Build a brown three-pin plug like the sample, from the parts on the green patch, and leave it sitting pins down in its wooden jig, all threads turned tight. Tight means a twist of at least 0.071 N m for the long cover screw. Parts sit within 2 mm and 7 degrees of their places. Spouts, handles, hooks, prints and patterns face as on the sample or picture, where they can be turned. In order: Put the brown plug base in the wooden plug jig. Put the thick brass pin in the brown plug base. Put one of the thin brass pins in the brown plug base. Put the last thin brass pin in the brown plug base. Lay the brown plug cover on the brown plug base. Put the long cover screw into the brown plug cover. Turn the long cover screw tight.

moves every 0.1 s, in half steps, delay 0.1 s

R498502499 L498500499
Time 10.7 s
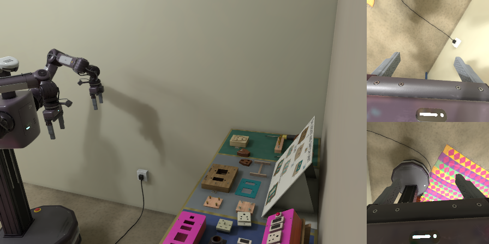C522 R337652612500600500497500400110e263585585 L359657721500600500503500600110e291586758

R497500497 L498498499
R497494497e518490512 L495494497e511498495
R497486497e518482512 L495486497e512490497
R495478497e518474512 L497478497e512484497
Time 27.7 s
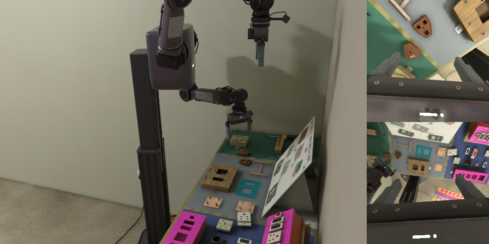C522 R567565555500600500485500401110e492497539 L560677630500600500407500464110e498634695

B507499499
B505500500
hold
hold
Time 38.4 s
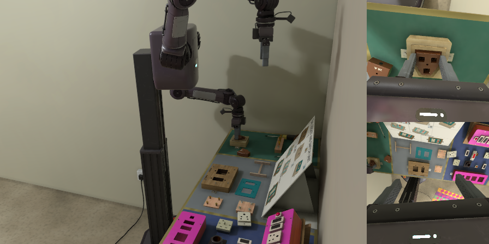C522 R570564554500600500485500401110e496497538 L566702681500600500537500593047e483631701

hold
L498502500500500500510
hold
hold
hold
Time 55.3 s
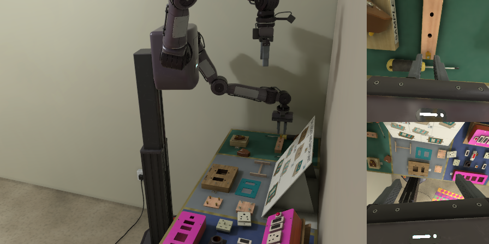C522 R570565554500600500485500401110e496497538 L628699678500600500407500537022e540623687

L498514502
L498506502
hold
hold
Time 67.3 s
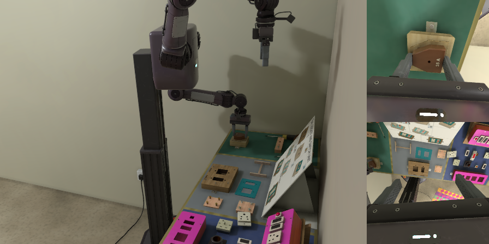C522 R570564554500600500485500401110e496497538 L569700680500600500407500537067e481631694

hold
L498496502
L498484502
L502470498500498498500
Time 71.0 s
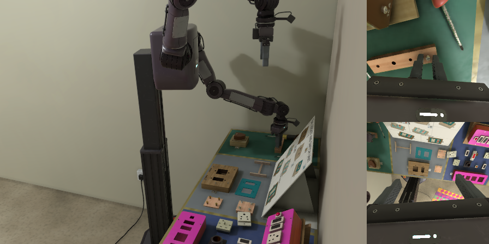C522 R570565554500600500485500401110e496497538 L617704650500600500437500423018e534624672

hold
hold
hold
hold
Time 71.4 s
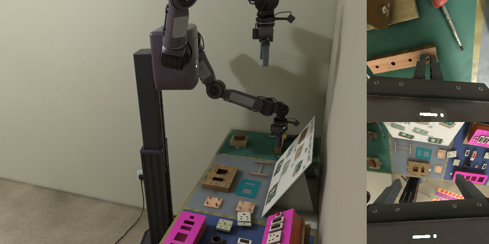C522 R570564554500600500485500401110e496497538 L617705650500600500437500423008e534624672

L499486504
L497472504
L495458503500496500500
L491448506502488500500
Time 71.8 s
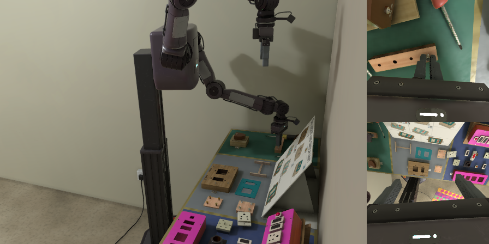C522 R570565554500600500485500401110e496497538 L617702650500600500437500423007e533625673

L474440519502470500500
L449440533500452500500
L428460545500442500500
L416484553500440500500
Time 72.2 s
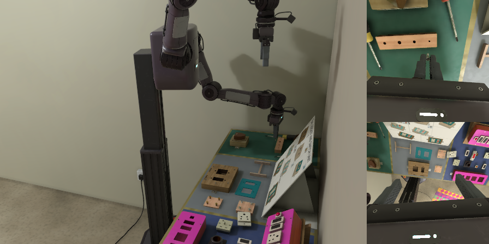C522 R570565554500600500485500401110e496497538 L612689654500600500455500411007e527629679

L414496554500442502500
L412500554500442502500
L411502556500440502500e436508557
L413502556502440502500e436502557
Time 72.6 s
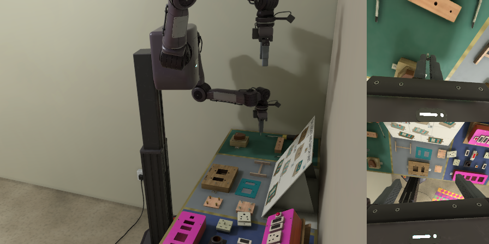C522 R570564554500600500485500401110e496497538 L593687665501600500498500400007e514633692

L416502555502442500500e439498553
L419504551500446500500
L435508542500456502500
L455512530502468502500
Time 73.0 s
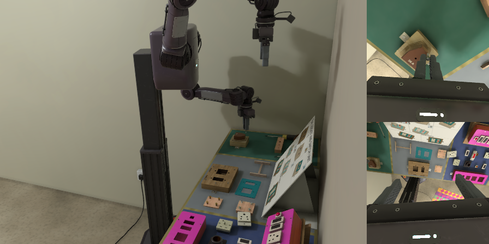C522 R570564554500600500485500401110e496497538 L575687676501600499542499409007e498633703

L476512516502482500500
R500500500 L491510504
L498506500
hold
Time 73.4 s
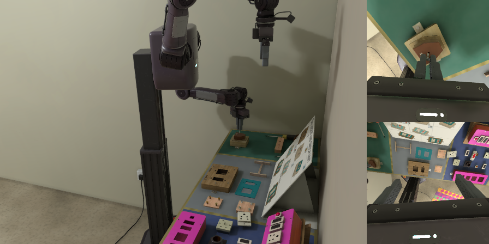C522 R570564554500600500485500401110e496497538 L569690680500600500555500417007e493633703

hold
hold
L498500502
hold
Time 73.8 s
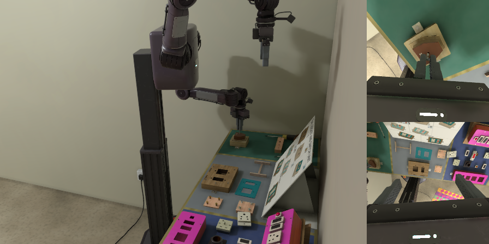C522 R570564554500600500485500401110e496497538 L568690680500600500555500416007e492633702

L500504502
L500508502
L498510500
L496510499
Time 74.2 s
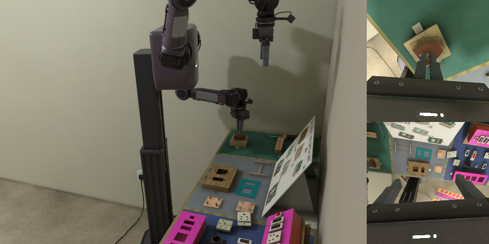C522 R570564554500600500485500401110e496497538 L569691680500600500555500416007e492633700

L496512501
L498510502
L500510502
L500510502
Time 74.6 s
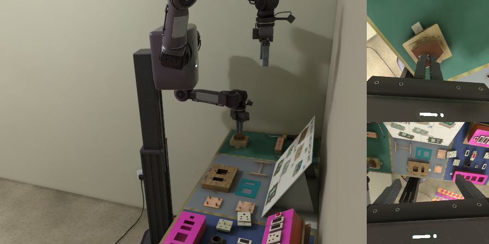C522 R570564554500600500485500401110e496497538 L568694680500600500555500416007e491633695

L498510500
L498510502
L498508502
hold
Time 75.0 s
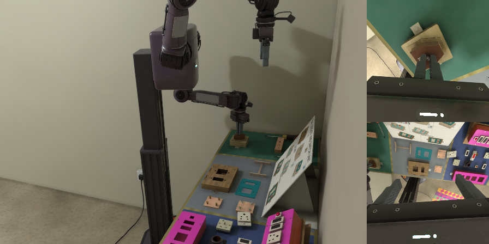C522 R570564554500600500485500401110e496497538 L568696680500600500555500416007e489633690

hold
hold
L500502502500546500500
L500502502500594500500
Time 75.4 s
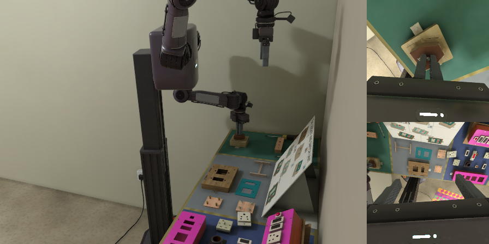C522 R570565554500600500485500401110e496497538 L569696680500600500551500414007e489633690

L497502504500610500500
L497502504500612500500
L498502502500612500500
L498502502500610500500
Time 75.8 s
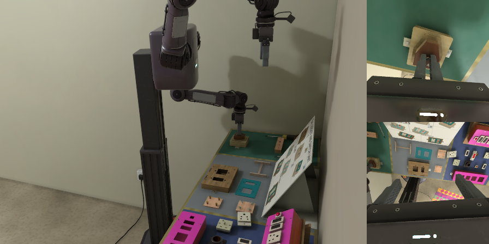C522 R570564554500600500485500401110e496497538 L569696680500600500471500404007e485632693

L498502502500610500500
L498502502500612500500
L498502502500612500500
L498502502500612500500
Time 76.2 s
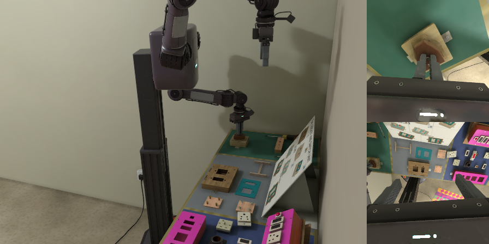C522 R570564554500600500485500401110e496497538 L569696680501600500409501458007e481631694

L498502502500612500500
L498502502500610500500
L498502502502610500500
L498502502502612500500
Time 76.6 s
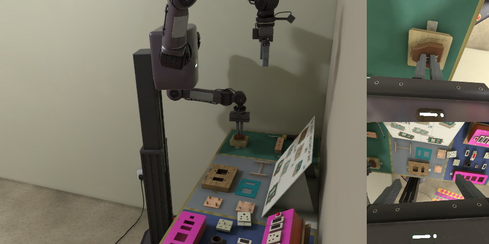C522 R570564554500600500485500401110e496497538 L569696680501600500408501540007e480631694

L498502502500612502500
L498502502500612502500
L498502502500612500500
L498502502500612500500
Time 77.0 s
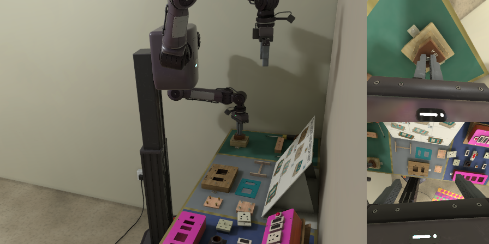C522 R570564554500600500485500401110e496497538 L569696680500600500469500595007e480631694

L498502502500612500500e524506501
L498502502500610500500
L500502502500610500500
L500502502500612500500
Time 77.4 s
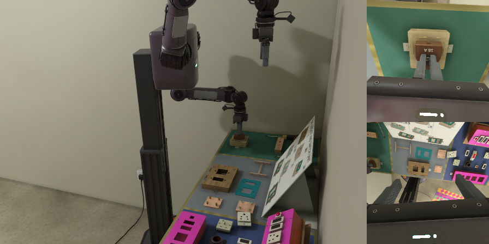C522 R570564554500600500485500401110e496497538 L569696680500600500551500586007e484632695

L498502502500612500500
L498502502502612500500
L498502502502612500500e523504509
L497502504500612500500e512502502
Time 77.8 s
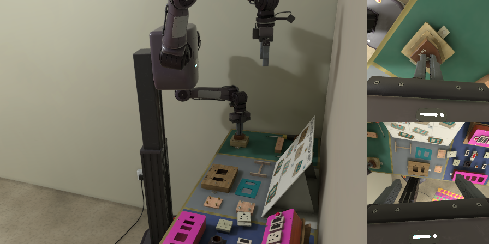C522 R570564554500600500485500401110e496497538 L569696680500600500598500519007e489633696

L497502504500610500500e504500501
L498502502500610500500e503498505
L498502502500612500500e505498505
L497502504500612500500e503500505
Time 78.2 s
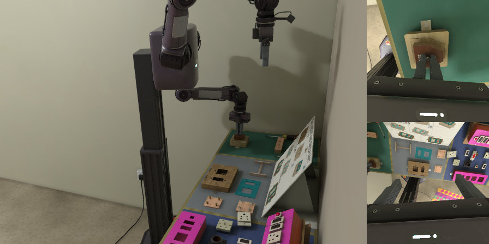C522 R570564554500600500485500401110e496497538 L569696680500600500580500439007e490633695

L499502504500612500500e504500503
L499502504500612500500e503500505
L498502502500612500500e503500507
L498502502500610498500e504500509
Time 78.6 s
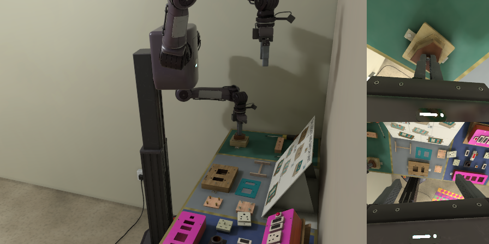C522 R570564554500600500485500401110e496497538 L569696680500600500507500400007e490633695

L499502504500610500500e507502507
L499500504500604500500
L498500502500566500500e512500511
hold
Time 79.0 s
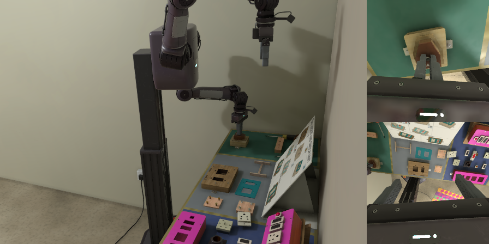C522 R570564554500600500485500401110e496497538 L569696680500600500435500424007e492633697

hold
L498500502500500500500
L498500502500500500510
L498500502500500500507
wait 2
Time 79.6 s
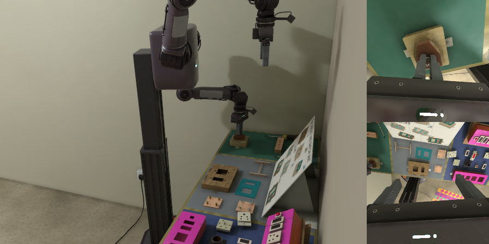C522 R570564554500600500485500401110e496497538 L569696680500600500432500426007e492633697

hold
L500500502
L500500502500492500500
L500500500500450500500
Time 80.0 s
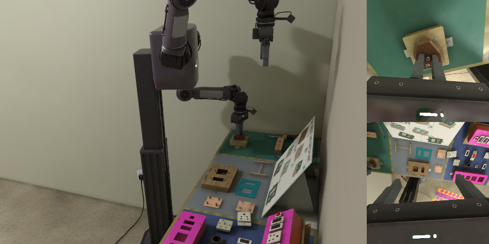C522 R570564554500600500485500401110e496497538 L569697680500600500433500426014e492633697

L498498500500406500500
L498498500500388498500
L498498500500384498500
L498498502500384500500
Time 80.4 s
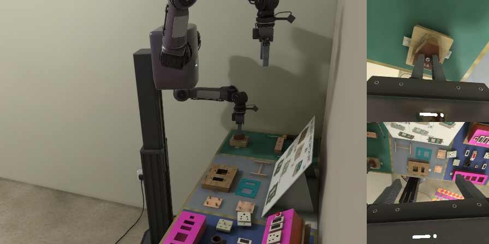C522 R570564554500600500485500401110e496497538 L569697680500600500497500400014e487632695

L500498502500386500500
L500500500500386498500
L498500502500384498500
L498498502500384500500
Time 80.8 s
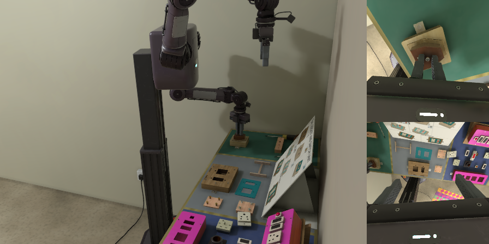C522 R570565554500600500485500401110e496497538 L569697680500600500576500435014e482631694

L498498502500386500500
L500498500500386500500
L500500502500384500500
L498500502502384500500
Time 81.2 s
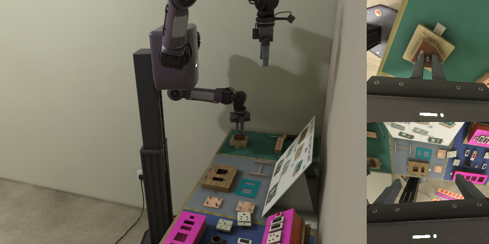C522 R570564554500600500485500401110e496497538 L569696680500600499598500518014e480631694

L500500502502386500500
L500498502500384500500
L498498502500384500500
L498500500500384500500
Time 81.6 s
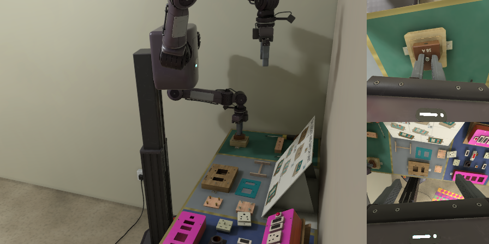C522 R570564554500600500485500401110e496497538 L569696680500600500547500588014e480631694

L500500502500384500500
L500498502500386500500e524508494
L498500502500386500500
L498500502500384500500
